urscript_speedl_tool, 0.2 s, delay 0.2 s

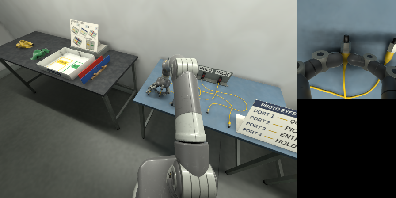R 99 811 725, -16 98 -8, -95 -13 30, 6, tips 0 -18 157, 30 108 169, 0 12 160, -30 107 170. Base. Camera 833, 0 77 63, 100 0 0

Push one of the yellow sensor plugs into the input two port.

speedl(in_tool([0.001, 0.001, -0.003, 0.00, 0.00, 0.00]), a=5)
rq_move(255)
set_thumb([0.000, 0.000, 0.000])
set_index([0.000, 0.000, 0.000])
set_middle([0.000, 0.000, 0.000])
set_ring([0.000, -0.001, 0.006])
set_base([0.000, 0.000, 0.00])
